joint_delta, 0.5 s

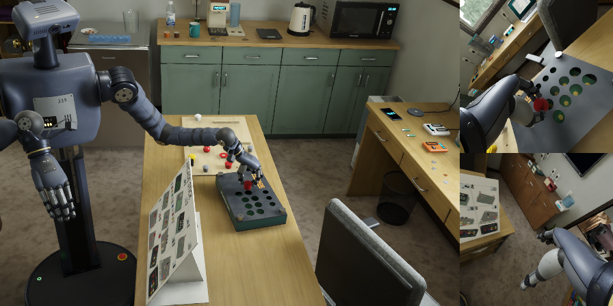R joints 85 29 -70 116 59 -94 65, 500 -34 352, 0 0 -100, 97 26 0, 96, tips 15 -12 123, 21 106 124, 4 106 125, -13 107 122, -28 104 102. L joints -17 29 47 106 14 -82 33, 301 652 101, -1 -1 -100, -39 -92 1, 28, tips 15 -23 124, 24 -66 126, 5 -65 125, -10 -42 56, -22 -42 51. Torso joints 769. Base. Camera 1470 -32 1130, -74 38 -55, 41 91 7

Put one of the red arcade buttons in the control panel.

R500500500499500500499500t500500500 L513501488476495524499485t502482496i498511497m500507498r500500500l500500500 B500500500
